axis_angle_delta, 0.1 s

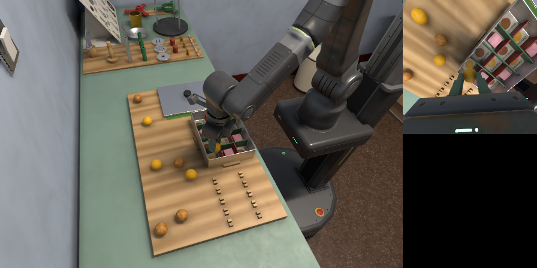R 521 85 114, 0 -1 -100, -71 -70 1, 30. Base. Camera 721 536 749, -21 -61 -77, -96 28 3

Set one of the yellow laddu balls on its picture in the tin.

position: 0.0 0.0 -0.6; rotation: 0.99 -0.14 0.00 0.5; gripper: 2.8
base: 0.0 0.0 0.0
